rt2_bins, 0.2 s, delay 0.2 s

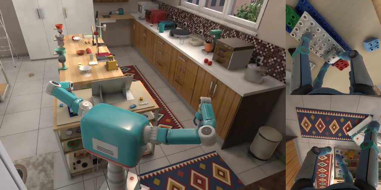R 358 -515 228, 1 0 -100, -7 100 0, 18, tips 0 -16 123, 95 0 110, 0 16 123, -96 0 108. L 320 674 60, 0 0 -100, -76 65 0, 25, tips 0 19 122, 75 0 122, 0 -20 122, -76 0 122. Base. Camera -795 -519 1202, 77 31 -56, 40 -92 4

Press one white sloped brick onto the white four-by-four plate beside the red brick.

0 128 128 128 128 128 128 216 128 128 128 128 128 128 128 128 128 128 128 128 128 128 132 128 128 128 232 128 145 138 128 128 128 128 104 145 128 128 128 128 128 128
